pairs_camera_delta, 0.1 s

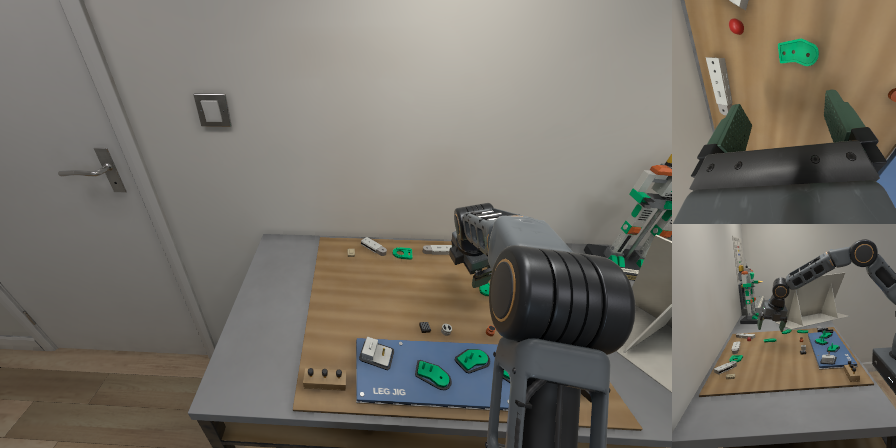R 342 105 771, 28 59 76, 22 73 -65, 91. Base. Camera 622, 0 -82 -57

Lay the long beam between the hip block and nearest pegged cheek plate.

position x=-3 y=-31 z=+47 rotation rx=+0.5 ry=-2.6 rz=-12.1
